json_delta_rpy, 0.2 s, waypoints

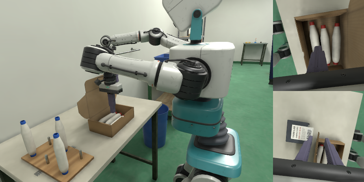R 599 -138 235, 0 -17 -99, -100 0 0, 39. L 498 34 105, 0 0 -100, 100 0 0, 0. Base. Camera -34 701 515, 46 -83 -33, -88 -47 -4

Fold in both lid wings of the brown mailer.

{"right": {"position": {"x": -0.2, "y": 0.1, "z": 0.1}, "rotation": {"roll": 0.0, "pitch": -0.1, "yaw": 0.1}}, "left": {"position": {"x": 5.1, "y": 27.5, "z": 44.0}, "rotation": {"roll": 0.5, "pitch": -0.1, "yaw": 0.0}, "grip": 0.30}, "base": {"forward": -0.1, "left": 0.0, "turn_left": 0.0}}
